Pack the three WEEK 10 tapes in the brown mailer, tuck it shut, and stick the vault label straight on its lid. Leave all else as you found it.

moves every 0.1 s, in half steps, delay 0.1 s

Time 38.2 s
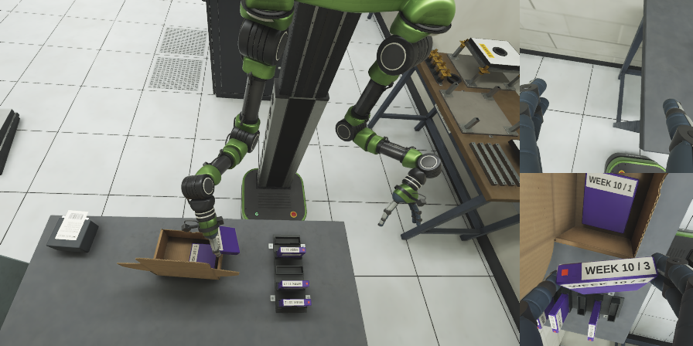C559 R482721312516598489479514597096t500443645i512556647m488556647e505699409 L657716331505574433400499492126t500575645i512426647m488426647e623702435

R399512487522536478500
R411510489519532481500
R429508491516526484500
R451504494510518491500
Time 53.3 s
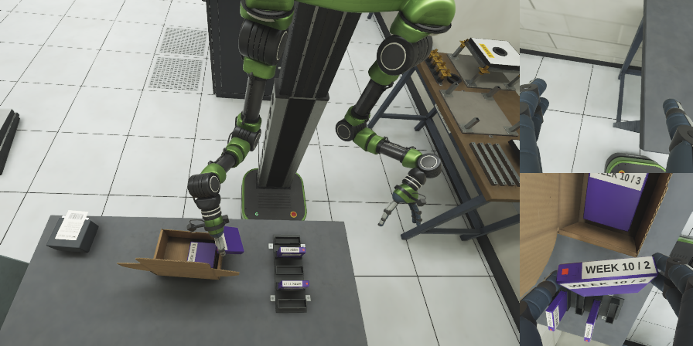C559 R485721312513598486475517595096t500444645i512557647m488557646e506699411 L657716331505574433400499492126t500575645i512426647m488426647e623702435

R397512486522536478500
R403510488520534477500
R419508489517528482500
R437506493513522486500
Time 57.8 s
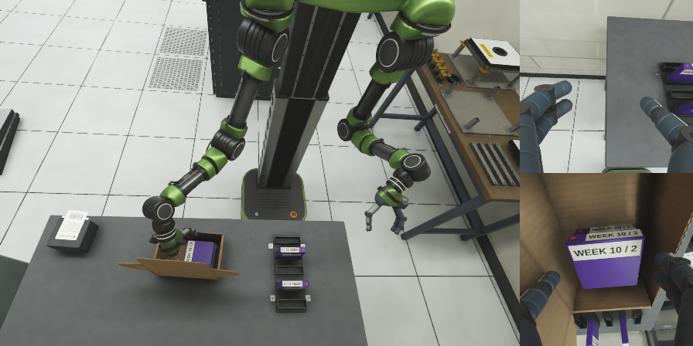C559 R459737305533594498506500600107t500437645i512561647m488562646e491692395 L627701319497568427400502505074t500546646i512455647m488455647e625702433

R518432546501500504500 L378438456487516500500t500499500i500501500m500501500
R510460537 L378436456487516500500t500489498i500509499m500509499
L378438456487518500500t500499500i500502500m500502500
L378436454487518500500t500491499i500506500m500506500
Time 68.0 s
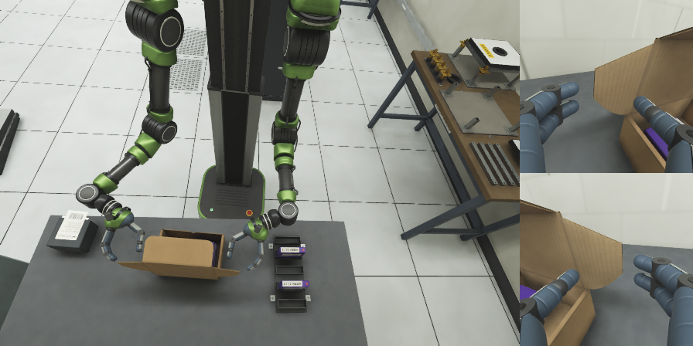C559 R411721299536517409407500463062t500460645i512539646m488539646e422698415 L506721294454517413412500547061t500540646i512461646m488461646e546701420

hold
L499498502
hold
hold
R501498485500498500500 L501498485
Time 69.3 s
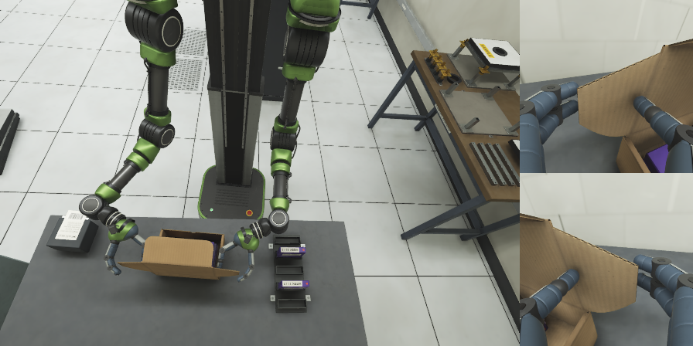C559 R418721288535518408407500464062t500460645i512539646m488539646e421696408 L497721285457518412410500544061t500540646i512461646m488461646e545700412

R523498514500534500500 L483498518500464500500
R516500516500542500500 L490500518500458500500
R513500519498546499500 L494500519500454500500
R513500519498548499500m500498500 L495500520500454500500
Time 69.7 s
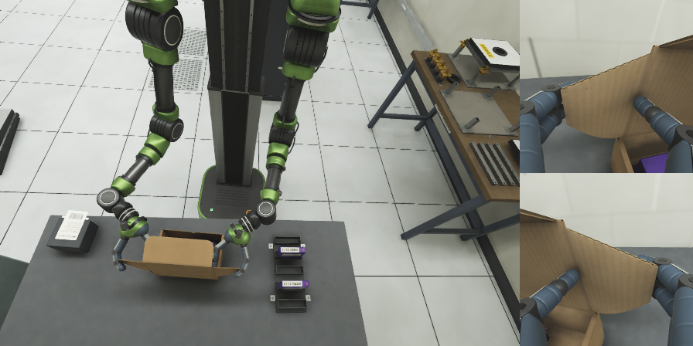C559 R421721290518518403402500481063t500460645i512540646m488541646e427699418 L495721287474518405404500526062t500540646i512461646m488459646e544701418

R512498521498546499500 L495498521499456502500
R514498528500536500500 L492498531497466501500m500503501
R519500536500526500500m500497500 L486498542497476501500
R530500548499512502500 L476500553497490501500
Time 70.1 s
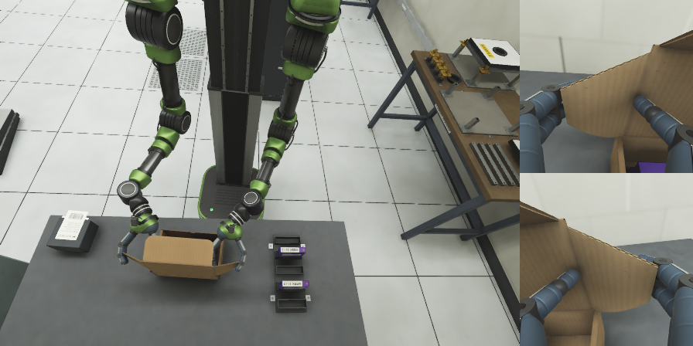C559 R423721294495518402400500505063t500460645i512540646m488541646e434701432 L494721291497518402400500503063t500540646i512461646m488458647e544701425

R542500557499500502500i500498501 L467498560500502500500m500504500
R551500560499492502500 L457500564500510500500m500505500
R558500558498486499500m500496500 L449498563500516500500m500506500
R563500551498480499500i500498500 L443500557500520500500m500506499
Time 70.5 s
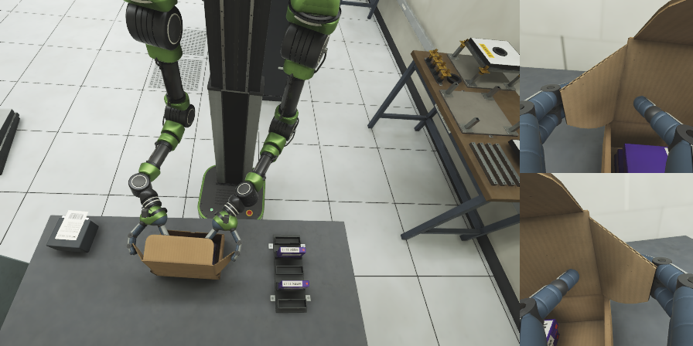C559 R428721301495518402400499505062t500460645i512539647m488539646e437702439 L489721299496517402400500505063t500540646i512461646m488459647e546702430

R566500542500476500500 L439500549500524500500
R564500530500474500500i500500499m500497500 L443500538500524500500
R556498521500476500500 L449500527500522500500m500504499
R540498514 L465498516500516500500
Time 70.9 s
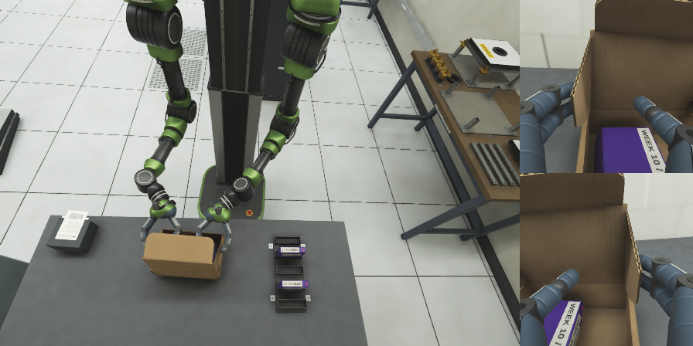C559 R438722307507517402400500493062t500460645i512540647m488539647e438701444 L480722306484518403401500516062t500540646i512461646m488462647e547702432

L480498510
L492498506
Lm500502500
Lm500501500
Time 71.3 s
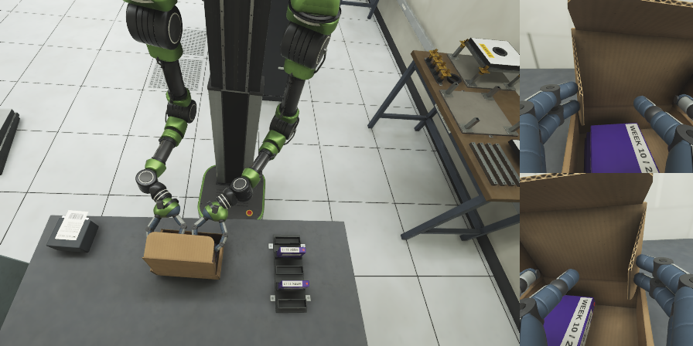C559 R442721309512517402401500487062t500460645i512541646m488538647e438701444 L476722307479518404402500521061t500540646i512460646m488463646e547702432

Ri500497500 Li500501501
R499500502t500496500i500502500m500503500 L504498501t500504500i500497501m500497500
R484500503500504500500t500487500i500511500m500513500 L519500500500496500500t500512500i500487500m500486500
R463502504500508500500t500479500i500522499m500524499 L540502499500492500500t500520500i500476499m500476500
R432502508t500478500i500526498m500528498 L571504501t500522500i500472498m500469498
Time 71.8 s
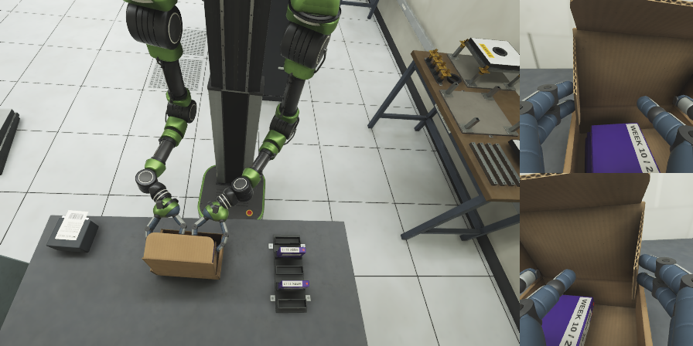C559 R441722309512517402401500488076t500453645i512547647m488546647e438701444 L477722307480518404402500521076t500547646i512453647m488454647e547702432

R405502512502504501500i500522498m500526497 L598504504i500484499m500473496
R383502526506498502500t500492500i500508500m500513499 L620502513504500499500i500495499m500488498
R369502536508496501500i500499501m500500501 L634502522509504499500i500501501m500502501
R360500539510494501500m500493501 L642500523510506497500m500507502
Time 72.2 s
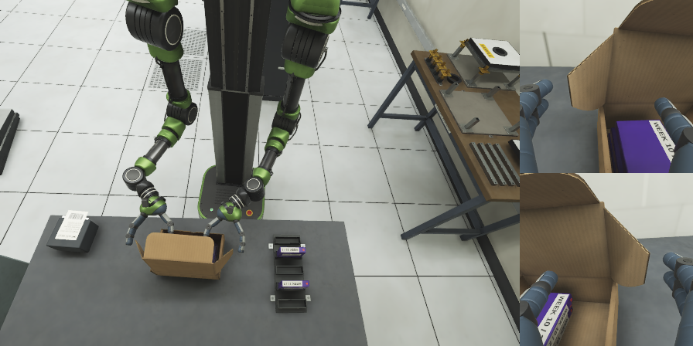C559 R426722311510519402401500489120t500434646i512569646m488573645e438701442 L492722308481519404402500519118t500565646i512434646m488427644e549701437

R356500533510494501500m500493501 L647500516510508497500m500507502
R351498515508492501500 L649500498507508498500t500501500i500501500
R356498489506492502500 L642498474504508499500
R383496447504492501500 L610496436502508501500
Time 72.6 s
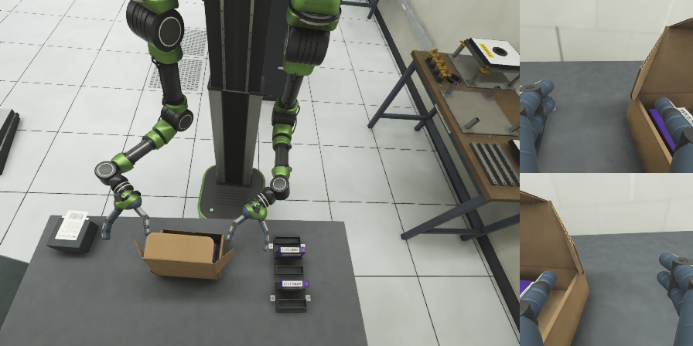C559 R404723315514523404401500485116t500433646i512566646m488566646e434702434 L514723310477524406403500524115t500566646i512434647m488434647e547701444

R419492409502490501500 L570494399500508500500
R464490382500490500500 L525490377500508500500
R502488372500492500500 L489490372500508500500
R537488379 L457488384
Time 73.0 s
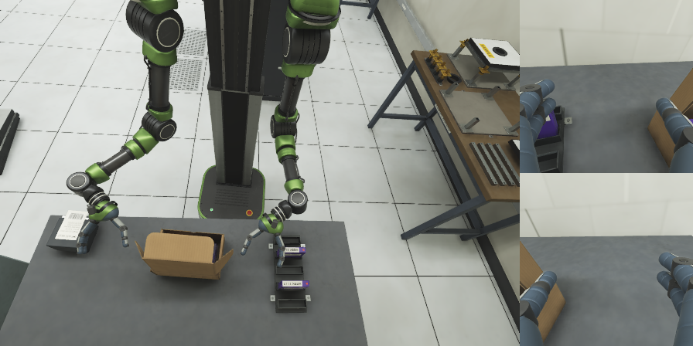C559 R392722301519524405402500480116t500433646i512566646m488566646e420698418 L525722295472524407404500528115t500567646i512435647m488434647e546702430

R561488394 L432488401
R573490421500504500500 L421490429500496500500
R577492448500510500500 L420492456500490500500
R570494482500518500500 L430496489500482500500
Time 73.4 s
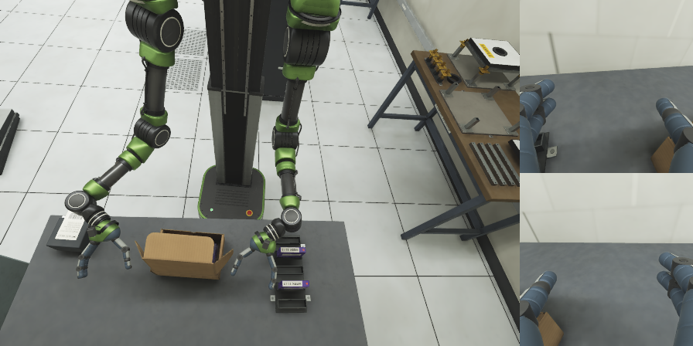C559 R401721284520524405402500480116t500433646i512566646m488566646e417695407 L515721279472524407404500529115t500567646i512435647m488434647e547700413

R561496506500524500500 L442498514500476500500
R547496522500528500500 L457498528500472500500
R536496529498528499500 L470496532500472500500
R526498528498528499500 L479498531500472500500
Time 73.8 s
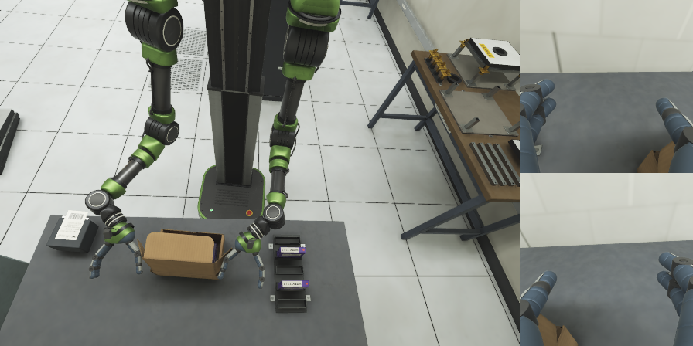C559 R409721284508525403400500492115t500433646i512566646m488566646e424698413 L506721280484525404401500517115t500567646i512435647m488434647e545700415

R521500526500526500500 L484498528498474499500
R518500523500526500500 L487500525500476500500t500500499
R514500520500522500500 L490500522500478500500
R512500515499516502500t500498499 L495498515
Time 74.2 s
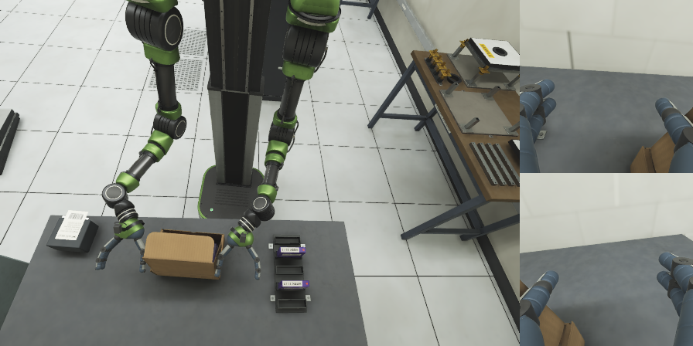C559 R411721288494525403400500506113t500436646i512566646m488566646e430700422 L504721284497525403400500503114t500566646i512435647m488434647e544701421

Rt500497498 L499498510498490499500
Rt500495498 Lt500503499
R507500504
R507500504500500500500t500493498 L499498502t500504499
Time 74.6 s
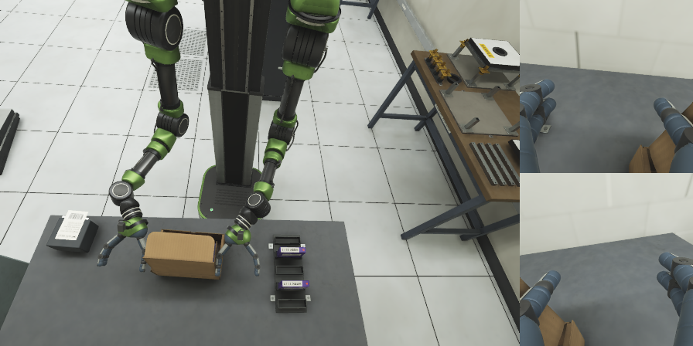C559 R412720289489524404401500512111t500437646i512566646m488566646e432701425 L504721285503524403400500497113t500564646i512435647m488434647e544701423

Rt500492498
R507500504 L499498504t500505499
R507504517t500491497 L499502515
R509510530t500491497 L500508530t500506499
R510516546t500491497 L502516545
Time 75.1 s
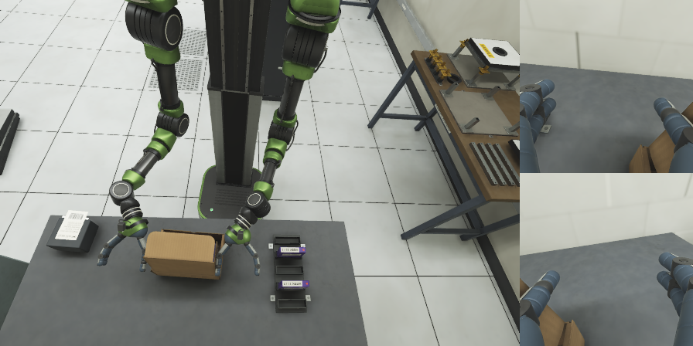C559 R412721290488524404401500512112t500436646i512566646m488566646e432701426 L504721285503524403400500497113t500564646i512435647m488434647e544701423

R511522554t500490497 L502522556t500506498
R510528558 L501528558t500506498
R510534556 L501534558
R509540554t500490496 L501538553t500507497
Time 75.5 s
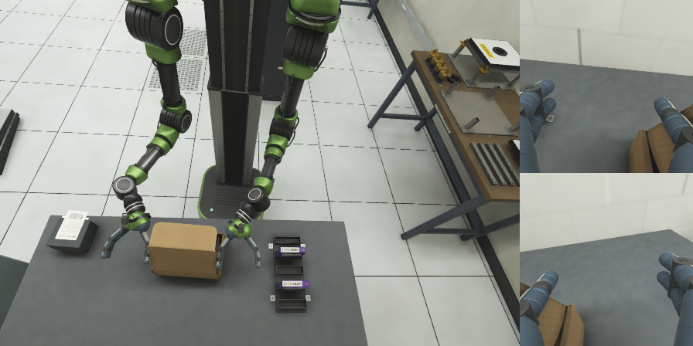C559 R412723297488524404401500512114t500435646i512566646m488566646e434701432 L504724292503524403400500497113t500565646i512435647m488434647e546702429

R510544550 L500544549t500508497
R509550543 L500548544
R510554539 L500552538t500508497
R509554530 L498554531
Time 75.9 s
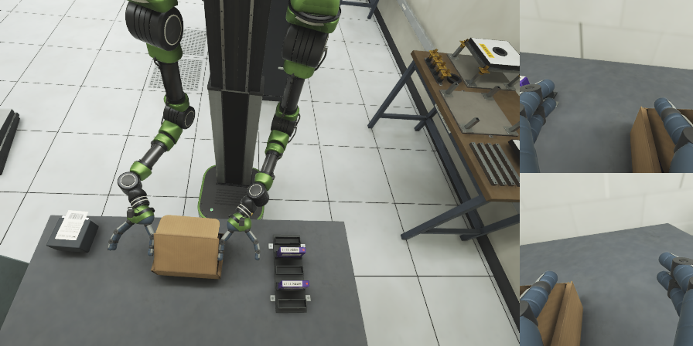C559 R412729304488524404401500512115t500434645i512566646m488566646e437702438 L505730300503524403400500497113t500565646i512435647m488434647e548701435

R507552523t500491497 L500550525t500508497
R497532514 L508530513t500508497
R487508508t500491497 L518506504500502500500t500508497
R480476514504494501500 L522472497502504501500
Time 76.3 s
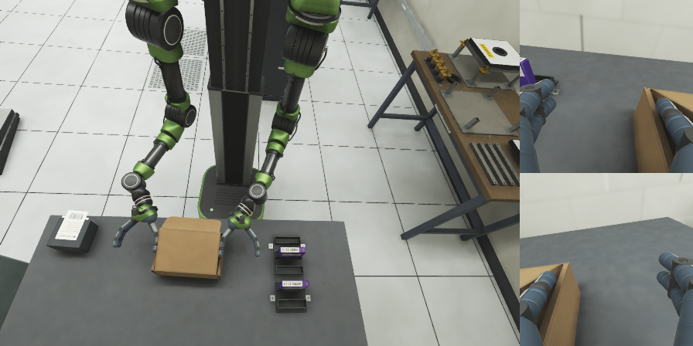C559 R412737308489524404401500512116t500433645i512566646m488566646e437702439 L505737304503524403400500497115t500567645i512435647m488434647e549701437

R481448525506488502500 L521444494504508501500
R486420542508480501500t500498499 L520412492508512501500t500501500
R488400553510474501500t500505502 L516392491511516499500t500495502
R491390556511472499500t500507503 L512382489513518498500t500494503
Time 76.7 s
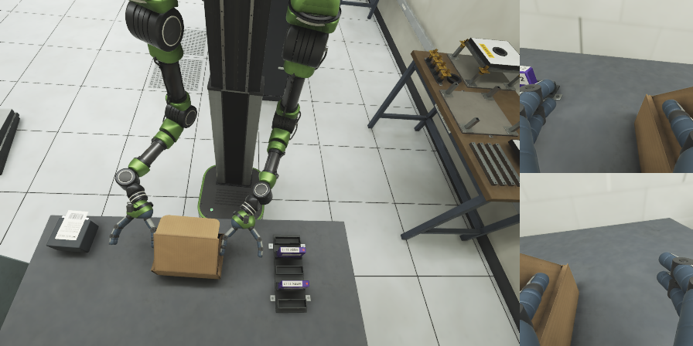C559 R410731311494526404400500507123t500425643i512566646m488566646e438702440 L508731303499526403400499501122t500573643i512435647m488434647e549701439

R493394557513472500500t500507502 L512386489513516498500
R496410549510476501500t500504501 L511404493511514498500t500497501
R497430539508482501500 L508426494509510499500
R498456525 L505452498
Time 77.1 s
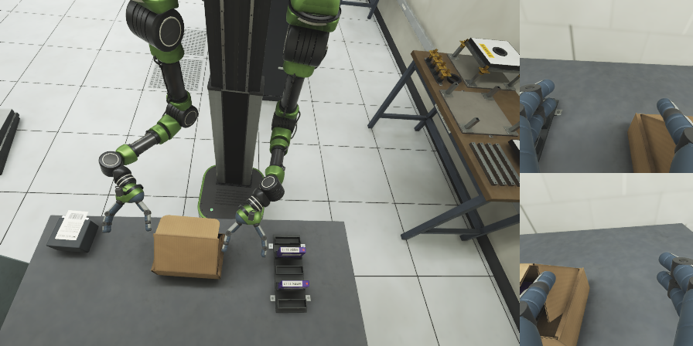C559 R409715319507532406400500492116t500433645i512566646m488566646e438702440 L509714301490532406401500510116t500568646i512435647m488434647e547701437

R499476515502494501500 L502474501503504499500
hold
L501496503
hold
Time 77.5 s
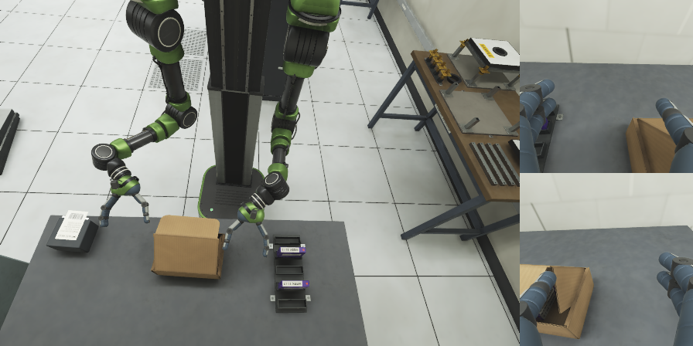C559 R409710322512534407401500487116t500433645i512566646m488566646e438702439 L510708301488535407401500513115t500567645i512435647m488434647e547702435

hold
R518498502 L489498502
R537500504 L473500506
R566502506 L451502509
R590502508 L432504513
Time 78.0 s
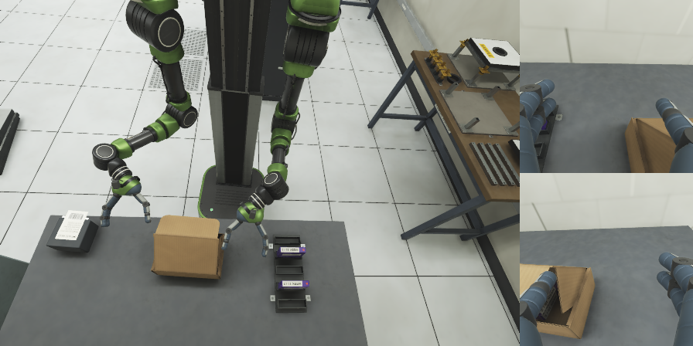C559 R411710322512534407401500487116t500433645i512566646m488566646e439702440 L508708301488535407401500513115t500567645i512435647m488434647e547702434

R613504509500502500500 L415506515499502502500
R623504510 L405508518
R615514510 L411516518
R597522508 L427524515
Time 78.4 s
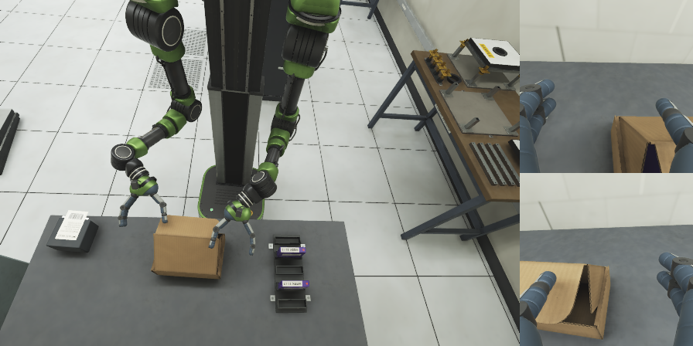C559 R426711323511534407401499488116t500433645i512566646m488566646e443701449 L497709302487534407401500513115t500567645i512435647m488434647e547702433

R566534504 L451532513
R540542501 L471534511
R520548498 L486530510
R508552496 L494522511
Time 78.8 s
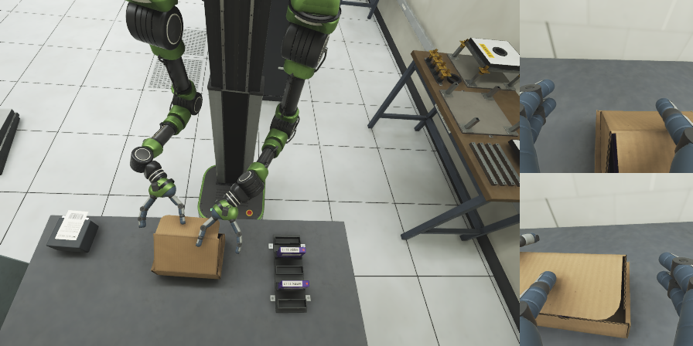C559 R439716323511534407401499488116t500433645i512566646m488566646e442699455 L487714304487534407401500514115t500567645i512435647m488434647e547702432

R504554495 L499516515
R501554492 L501516517
R501554492 L502520520
R500554494t500501501 L502526524
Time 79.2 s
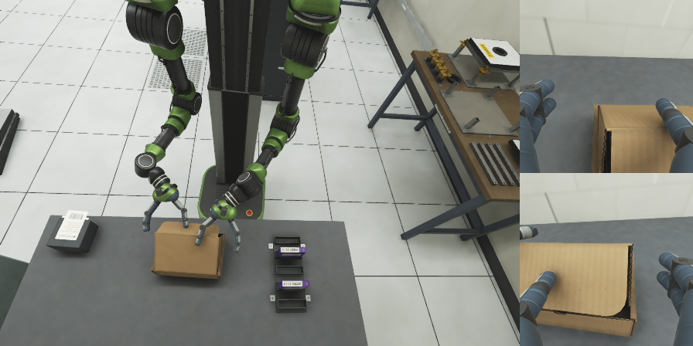C559 R439723323511534407401500488116t500433645i512566646m488566646e442700454 L486717306487534407401499514115t500567645i512435647m488434647e548702433

R501554496 L504534527
R501554503 L504542531
R501554509 L504548531
R501550515 L502550530
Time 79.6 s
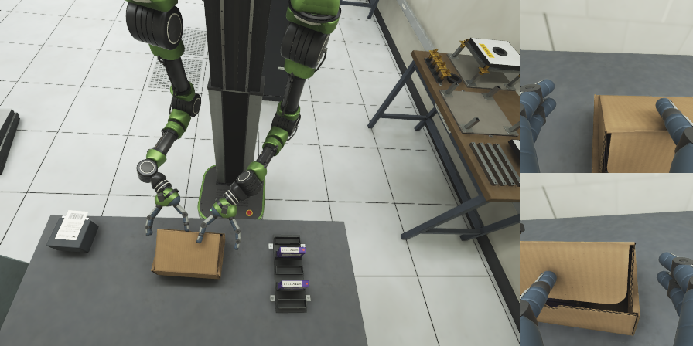C559 R439732322512534407401500487116t500433646i512566646m488566646e441700453 L486721309487534407401499514115t500567645i512435647m488434647e549701436

R501538522 L502548526
R502524526 L501544522
L501530515
R500502513
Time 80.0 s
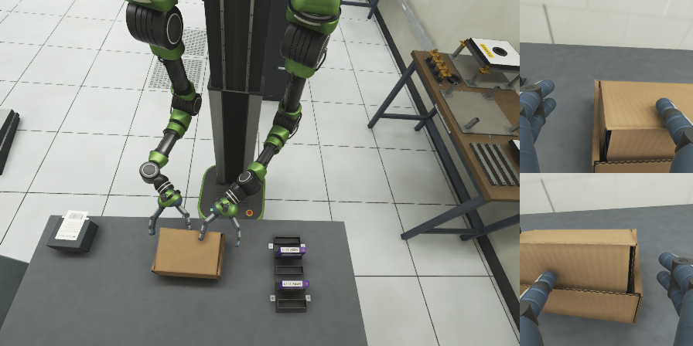C559 R439738325512534407401500488116t500433646i512566646m488566646e442700454 L487729313487534407401499514115t500567645i512435647m488434647e551701439

L502508505
hold
L501502503
Rt500500499
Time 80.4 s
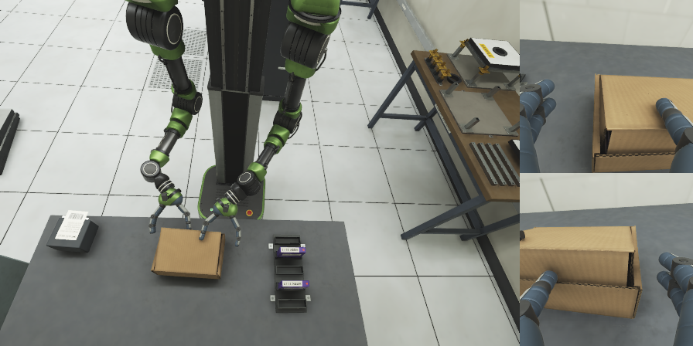C559 R439739326511534407401500488115t500434646i512566646m488566646e442699455 L487731314487534407401499514115t500567645i512435647m488434647e551701440

hold
hold
Rt500499500
R499500502
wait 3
R488488511t500509500i500491500m500491500 L500512506
R473478518t500512500i500488500m500487500 L501526511
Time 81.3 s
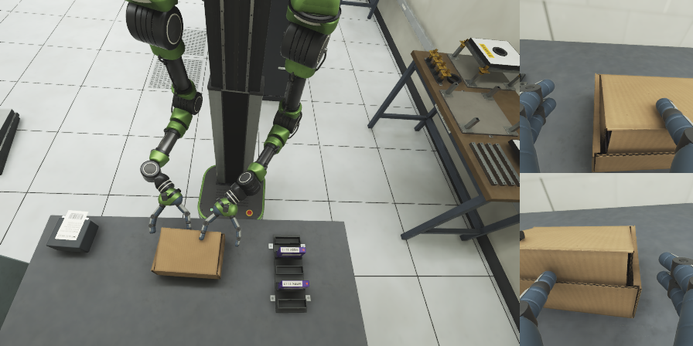C559 R439739326511534407401500488116t500433645i512566646m488566646e443699455 L487731314487534407401499514115t500567645i512435647m488434647e551701440

R448472529499498508500t500512500i500488500m500487500 L502538513
R427474534500496519500t500512500i500488500m500487500 L502542513
R412482535497494533500t500512500i500488500m500487500 L501538511
R404494535497492541500t500512500i500488500m500487500 L501534509
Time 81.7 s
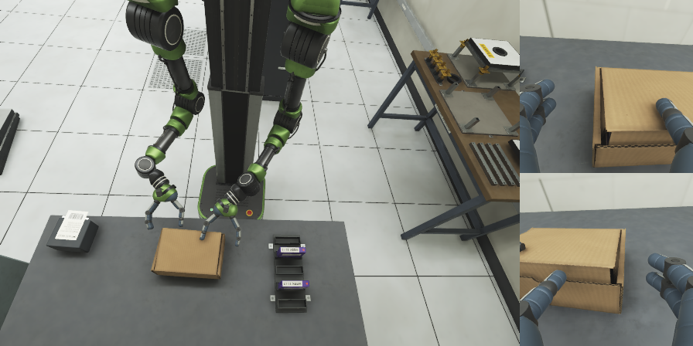C559 R433736329511534407401496487088t500446645i512553646m488551646e445699456 L487736315487534407401499514115t500567645i512435647m488434647e551701440

R400500533497490547500t500512500i500488500m500487500 L500528506
R400504533498490550500t500512500i500488500m500488500 L501524504
R399504535498490550500t500512500i500488500m500488500 L501518503
R399504535498490550500t500512500i500488500m500488500 L501508503
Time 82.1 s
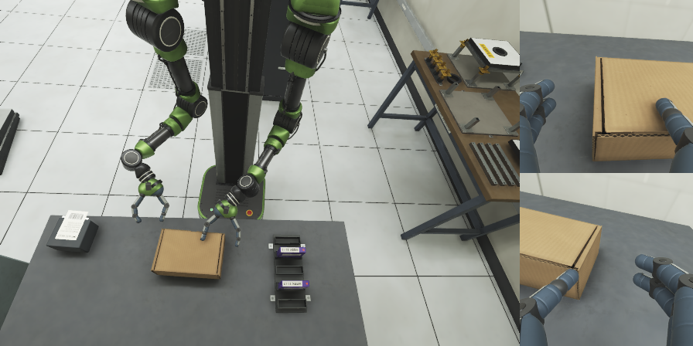C559 R417735334507534406405473483059t500461646i512538647m488536646e448700452 L487741316487534407401499514115t500566645i512435647m488434647e551701440

R397504535498490550500t500512500i500488500m500488500 L501488503
R400506533498490550500t500511500i500488500m500494500 L501468498501502498500
R400506533498490550500t500507498i500495499m500495499 L503454484503510492500
R400506533497490552500t500503500i500498500m500497500 L505448466505518487500
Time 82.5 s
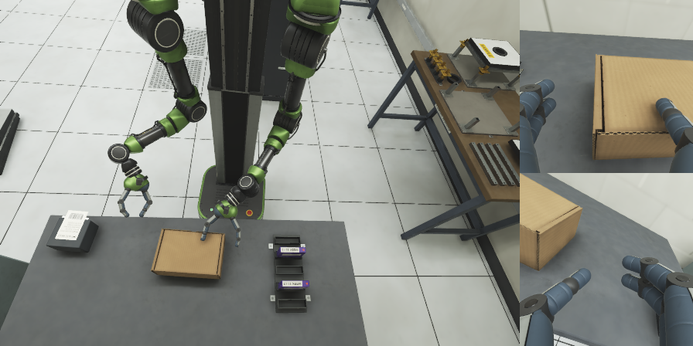C559 R401736339504534406417449478031t500475646i512524647m488523646e447700447 L487740316487534407401499514115t500566645i512435647m488434647e551701440

R400506533497490552500t500505498i500496499m500496499 L509452448507526479500
R400506533499490552500t500513496i500490498m500490498 L511460436508532475500
R400506533500490551500t500502500i500498500m500499500 L514466429510536472500
R400504533498490550500t500507498i500494498m500494498 L514466427510536472500
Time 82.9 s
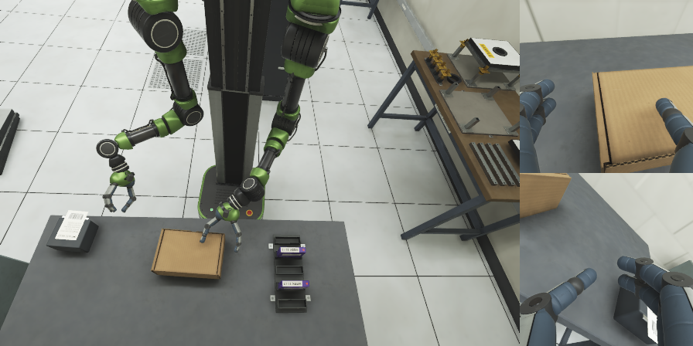C559 R385737344500532405436428475019t500483644i512519646m488519645e444701442 L487733310479539410404507526115t500567645i512435647m488434647e548701435

R399504535498490550500t500493503i500504502m500504502 L515466425512536470500
R399506535497490552500t500494502i500503501 L514466427512536470500
R399504535497490552500 L513468431512536472500
R400504533497492552500 L513470437511534474500
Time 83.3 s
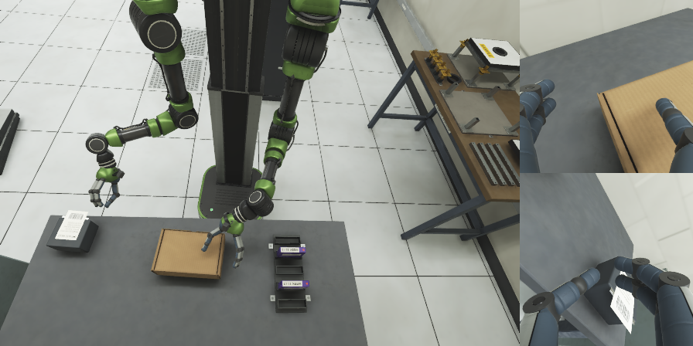C559 R368738349497530405462411473021t500481645i512519646m488519647e438702437 L489728297467549419414521547115t500567645i512435647m488434647e543700415

R404504533498492548500 L510474446509528480500
R409504532497492546500 L510478459508520484500
R425504527498492537500 L506486477
R442502522498494531500 L504490489502506494500
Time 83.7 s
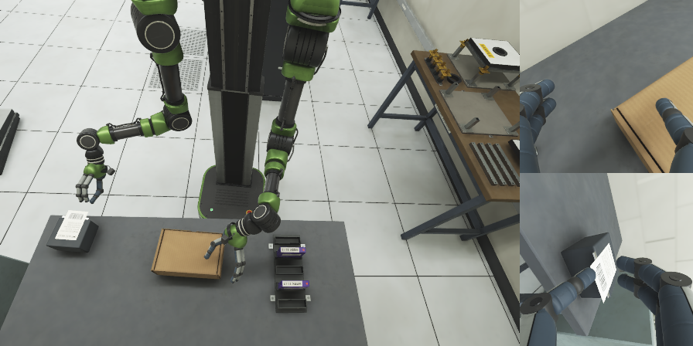C559 R354739353495527404485405474023t500479645i512520646m488520647e434702435 L490725289462556426424527559115t500566645i512435647m488434647e541698404

R465502516
R482498509501500511500
hold
hold
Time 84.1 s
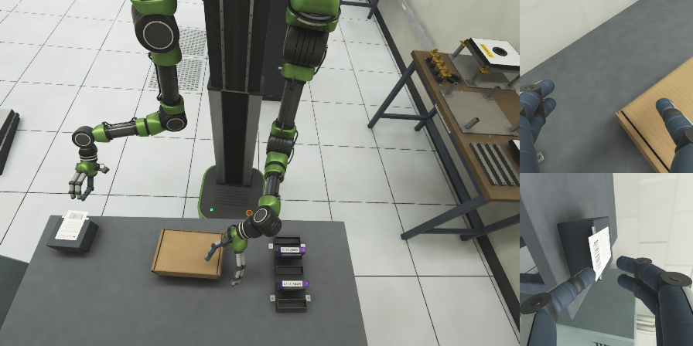C559 R346739356494526404498403474023t500479645i512520646m488520647e430701434 L490724287461557428426528562115t500566645i512435647m488434647e541697401

hold
hold
hold
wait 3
R503512492496500501500
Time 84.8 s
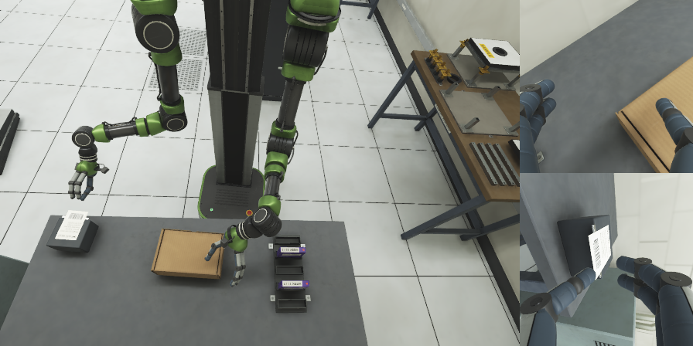C559 R346739356493526404498403474023t500479645i512520646m488520647e430701434 L490724287461557428426528562115t500566645i512435647m488434647e541697401

R499526483491498501500
R499540472487498500500
R497546465487498502500
R497538459489498501500
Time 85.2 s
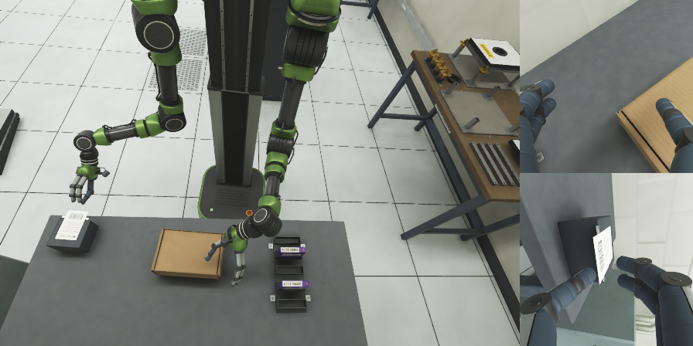C559 R346743353494522403499402478023t500479645i512520646m488520647e429701434 L491724287461557428426528562115t500566645i512435647m488434647e541697401

R496526456
R498514457496500501500
R499506460
R501500473
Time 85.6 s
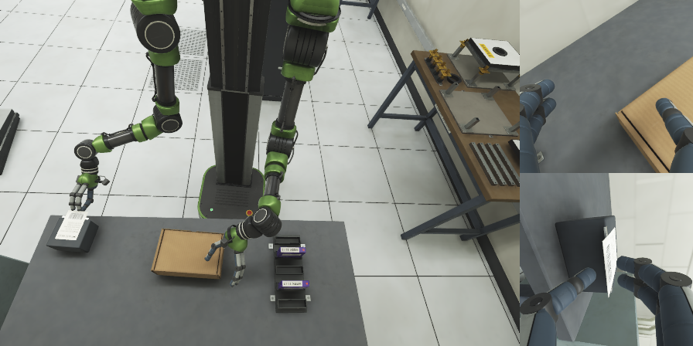C559 R345748346495518402499402483023t500479645i512520646m488520647e425701432 L490724287461557428426528562115t500566645i512435647m488434647e541697401

hold
R501498496
hold
hold
Rt500504500i500496500m500495500
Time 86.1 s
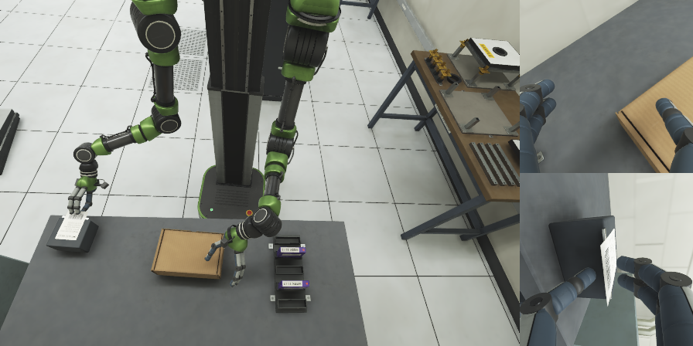C559 R345748343494517402499401483023t500479645i512520646m488520647e424701431 L490724287461557428426528562115t500566645i512435647m488434647e541697401

Rm500494500
Rt500505500i500496500
Rt500505500i500496500m500494499
Rt500505500i500496500m500494499
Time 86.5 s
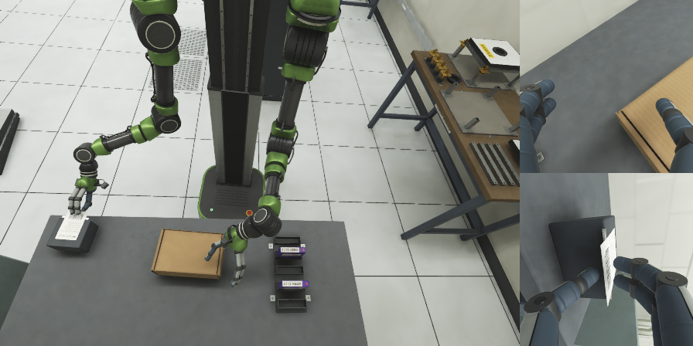C559 R345748343494517402499402483014t500484645i512516646m488515647e424701431 L490724287461557428426528562115t500566645i512435647m488434647e541697401

Rt500505500i500496500m500495500
Rt500505500i500495500m500495500
Rt500505500i500495500m500496500
Rt500505500i500495500m500495500
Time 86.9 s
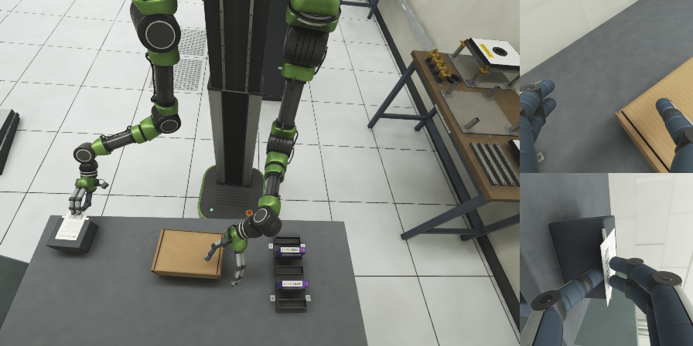C559 R345748343494517402499402483003t500490645i512511646m488509647e424701431 L490724287461557428426528562115t500566645i512435647m488434647e541697401

Rt500505500i500495500m500496500
Rt500499500i500495500m500500499
Rt500503498i500498499m500497498
Rt500508496i500496498m500494497
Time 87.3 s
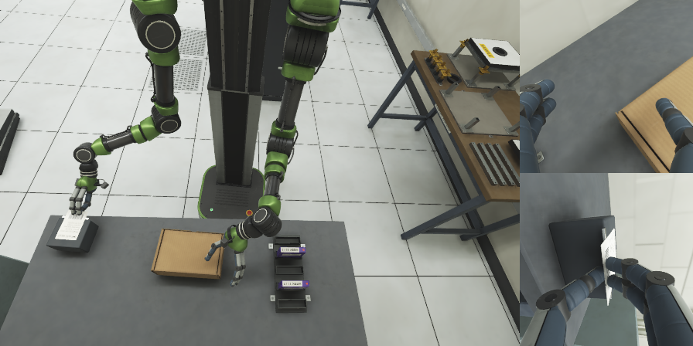C559 R345748343494517402499401483000t500491646i512507647m488507647e424701431 L490724287461557428426528562115t500566645i512435647m488434647e541697401

R502498501t500512494i500494496m500492496
Rm500492497
Rm500491497
Rt500509496
